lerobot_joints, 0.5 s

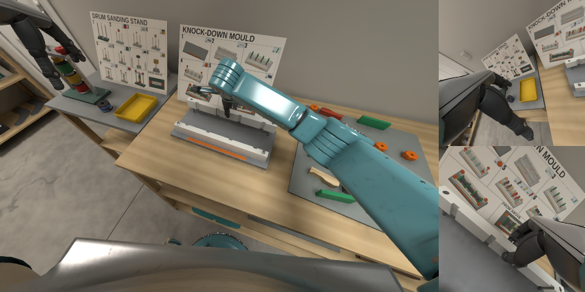R joints 76 3 -66 80 24 -100 79, 595 -3 903, 1 2 -100, 95 -33 0, 17, tips 15 30 124, 21 62 125, 3 63 125. L joints 79 62 -25 119 67 -115 49, 466 365 1121, 0 0 -100, -97 -25 0, 96, tips 15 12 123, 21 -106 124, 4 -106 125. Torso joints 250. Base. Camera 163 5 1292, 57 4 -82, 7 -100 0
{"right_j1.pos": 75.9, "right_j2.pos": 2.9, "right_j3.pos": -65.8, "right_j4.pos": 80.0, "right_j5.pos": 23.7, "right_j6.pos": -99.8, "right_j7.pos": 78.6, "right_grip.pos": 18, "right_thumb_x.pos": 14.7, "right_thumb_y.pos": 30.0, "right_thumb_z.pos": 124.2, "right_index_x.pos": 21.0, "right_index_y.pos": 62.0, "right_index_z.pos": 125.4, "right_middle_x.pos": 3.5, "right_middle_y.pos": 62.6, "right_middle_z.pos": 125.3, "left_j1.pos": 78.8, "left_j2.pos": 62.5, "left_j3.pos": -25.4, "left_j4.pos": 119.1, "left_j5.pos": 66.6, "left_j6.pos": -114.8, "left_j7.pos": 48.7, "left_grip.pos": 100, "left_thumb_x.pos": 15.2, "left_thumb_y.pos": 12.0, "left_thumb_z.pos": 123.1, "left_index_x.pos": 21.2, "left_index_y.pos": -105.7, "left_index_z.pos": 124.2, "left_middle_x.pos": 4.1, "left_middle_y.pos": -106.2, "left_middle_z.pos": 125.3, "t1.pos": 249.7, "forward.pos": 0.0, "left.pos": 0.0, "turn_left.pos": 0.0}

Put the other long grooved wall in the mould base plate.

{"right_j1.pos": 73.9, "right_j2.pos": 3.4, "right_j3.pos": -68.5, "right_j4.pos": 78.8, "right_j5.pos": 22.9, "right_j6.pos": -96.3, "right_j7.pos": 80.4, "right_grip.pos": 3, "right_thumb_x.pos": 15.9, "right_thumb_y.pos": 43.4, "right_thumb_z.pos": 120.4, "right_index_x.pos": 20.6, "right_index_y.pos": 53.4, "right_index_z.pos": 122.5, "right_middle_x.pos": 3.8, "right_middle_y.pos": 57.7, "right_middle_z.pos": 123.4, "left_j1.pos": 78.9, "left_j2.pos": 62.4, "left_j3.pos": -25.4, "left_j4.pos": 119.0, "left_j5.pos": 66.7, "left_j6.pos": -114.9, "left_j7.pos": 48.7, "left_grip.pos": 100, "left_thumb_x.pos": 15.1, "left_thumb_y.pos": 12.0, "left_thumb_z.pos": 123.1, "left_index_x.pos": 21.2, "left_index_y.pos": -105.7, "left_index_z.pos": 124.2, "left_middle_x.pos": 4.1, "left_middle_y.pos": -106.2, "left_middle_z.pos": 125.3, "t1.pos": 249.0, "forward.pos": -0.1, "left.pos": -0.2, "turn_left.pos": 0.0}
